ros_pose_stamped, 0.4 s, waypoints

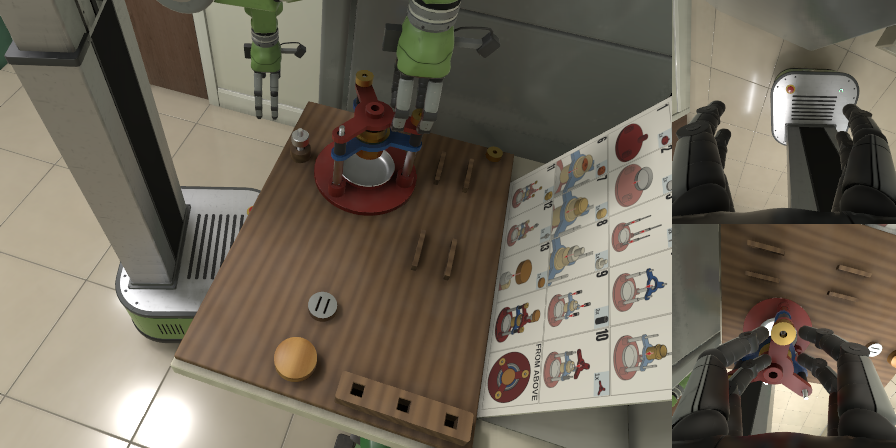R 451 -274 1034, 0 0 -100, -9 -100 0, 32, tips 19 -24 146, 18 24 146, -18 24 147, -18 -24 147. L 208 161 696, 0 0 -100, 0 -100 0, 126, tips 18 74 147, 18 -74 147, -18 -74 147, -18 74 147. Base. Camera 303 -825 1526, 6 58 -81, 100 -2 6
right_pose: {position: {x: 0.4507, y: -0.2740, z: 1.0341}, orientation: {x: -0.999, y: 0.043, z: -0.001, w: 0.000}}
right_gripper: {position: 0.0320}
right_thumb: {thumb_x: 0.0188, thumb_y: -0.0239, thumb_z: 0.1465}
right_index: {index_x: 0.0184, index_y: 0.0242, index_z: 0.1463}
right_middle: {middle_x: -0.0184, middle_y: 0.0237, middle_z: 0.1466}
right_ring: {ring_x: -0.0184, ring_y: -0.0239, ring_z: 0.1467}
left_pose: {position: {x: 0.2083, y: 0.1609, z: 0.6960}, orientation: {x: 1.000, y: 0.000, z: -0.001, w: 0.000}}
left_gripper: {position: 0.1261}
left_thumb: {thumb_x: 0.0184, thumb_y: 0.0740, thumb_z: 0.1466}
left_index: {index_x: 0.0184, index_y: -0.0741, index_z: 0.1465}
left_middle: {middle_x: -0.0184, middle_y: -0.0740, middle_z: 0.1466}
left_ring: {ring_x: -0.0184, ring_y: 0.0741, ring_z: 0.1465}
base: {forward: 0.0000, left: 0.0000, turn_left: 0.000}

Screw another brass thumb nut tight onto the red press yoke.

right_pose: {position: {x: 0.4499, y: -0.2753, z: 1.0336}, orientation: {x: -1.000, y: 0.016, z: 0.000, w: 0.000}}
right_gripper: {position: 0.0293}
right_thumb: {thumb_x: 0.0189, thumb_y: -0.0209, thumb_z: 0.1465}
right_index: {index_x: 0.0184, index_y: 0.0222, index_z: 0.1463}
right_middle: {middle_x: -0.0184, middle_y: 0.0207, middle_z: 0.1466}
right_ring: {ring_x: -0.0184, ring_y: -0.0209, ring_z: 0.1467}
left_pose: {position: {x: 0.2084, y: 0.1609, z: 0.6957}, orientation: {x: 1.000, y: 0.000, z: -0.001, w: 0.000}}
